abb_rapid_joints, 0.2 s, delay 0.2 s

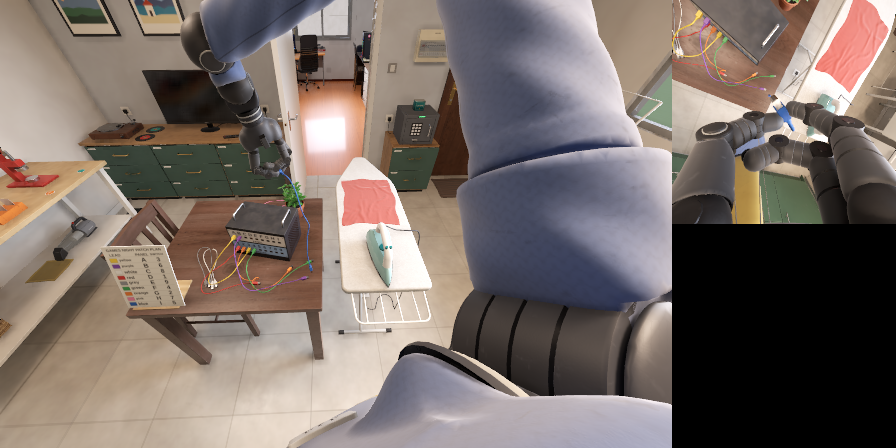R joints 134 25 -135 107 -71 21 -105, 770 -251 1345, 8 -26 -96, -11 -96 25, 0, tips 0 -12 166, 15 11 174, -15 -25 119. Torso joints 917. Base. Camera 127 -51 1737, 61 -39 -69, -54 -84 0
MoveAbsJ [133.8,24.7,-135.2,106.8,-70.9,21.2,-105.2], vmax, fine, tool0;
g_MoveTo 0.0;
Set_thumb [0.0,-12.2,166.0];
Set_index [15.2,10.8,174.4];
Set_middle [-15.2,-25.4,119.0];
Set_torso [916.5];
Set_base [0.0,0.0,0.0];

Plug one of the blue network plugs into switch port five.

MoveAbsJ [133.9,24.9,-135.3,107.0,-71.0,21.2,-105.5], vmax, fine, tool0;
Set_thumb [0.0,-5.4,162.9];
Set_index [15.2,-4.1,167.6];
Set_middle [-15.2,-24.9,118.8];
Set_base [0.0,-0.1,0.0];
